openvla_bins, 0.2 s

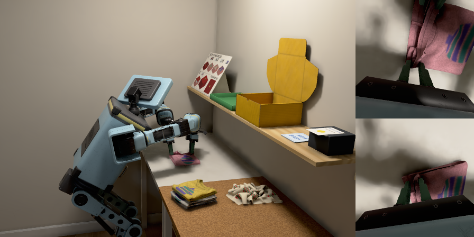R 92 221 2299, -7 99 12, 26 13 -96, 22. L -43 226 2268, 16 97 18, 23 14 -96, 22. Base. Camera 1636, 1 -97 -25

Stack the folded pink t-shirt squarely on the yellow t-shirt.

128 127 131 133 128 128 51 127 127 130 133 126 127 51 128 128 128
